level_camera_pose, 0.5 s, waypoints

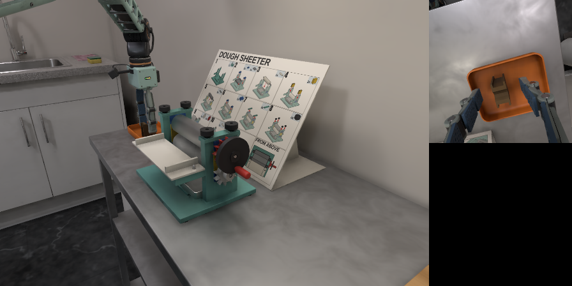R -222 320 907, 0 100 0, -54 0 84, 70. Base. Camera 1171, -1 40 92, 100 2 0
R444580477500600500446500584070 B500500500

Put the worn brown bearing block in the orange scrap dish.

R444569476500600500446500584070
